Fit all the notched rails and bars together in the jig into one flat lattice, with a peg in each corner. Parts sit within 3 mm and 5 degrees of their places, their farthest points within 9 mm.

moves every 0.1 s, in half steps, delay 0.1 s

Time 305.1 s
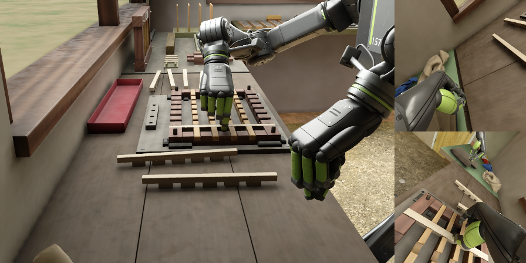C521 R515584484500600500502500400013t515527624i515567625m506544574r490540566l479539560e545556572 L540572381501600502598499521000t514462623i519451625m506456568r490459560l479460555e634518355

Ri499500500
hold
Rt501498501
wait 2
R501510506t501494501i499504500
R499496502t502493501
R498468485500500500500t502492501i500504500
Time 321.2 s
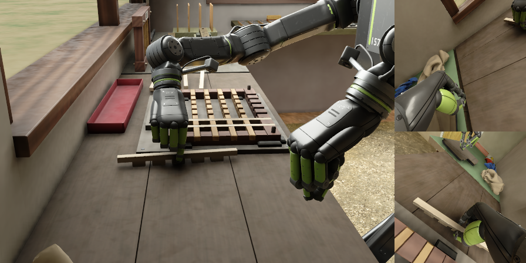C521 R489591456500600501514501401003t515534625i516560626m506543575r490540566l478539560e535546533 L540572381501600502598499521000t514462623i519451625m506456568r490459560l479460555e634518355

Rt501508497i501491497m500500497r500501498l501501498
Rt501513495i502487494r500500497
Ri502488495m500500497l501501497
R502494501t501514496i502487496m500500497r500500497
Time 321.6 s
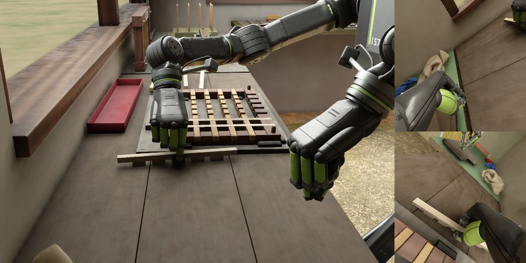C521 R489591456500600501514501401002t515534624i516558625m506543572r490540564l479540558e535546533 L540572381501600502598499521000t514462623i519451625m506456568r490459560l479460555e634518355

R502484501m500500497r500500497l501500498
R501470503m500500497r500500497l500500498e493482503
R503448507e489474507
R507430511i502487495m500500497r500500497l500500498e489470514
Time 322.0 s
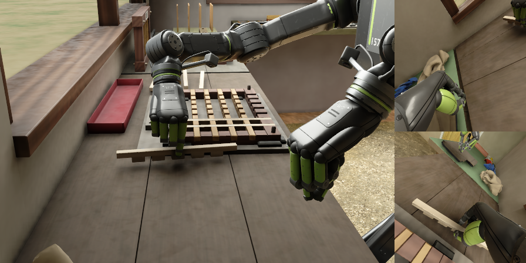C521 R489587456500600501513501401001t515535624i516559626m506544569r490540561l479540555e534545533 L540572381501600502598499521000t514462623i519451625m506456568r490459560l479460555e634518355

R516428531500502500500
R528442557500504500500m500500497r500501497l500501498
R536464582498504499500
R542482595498504499500m500500497l500501498
